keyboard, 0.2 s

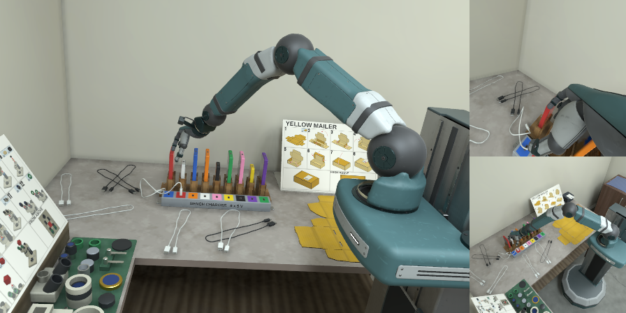R -159 509 1279, -40 92 -6, -28 -6 96, 46, tips 15 5 123, 15 89 124, 7 43 74. Base. Camera 707, 4 37 93, 100 -10 0

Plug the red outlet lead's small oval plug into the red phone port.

> d1 f19 s19 i1 q6 l5
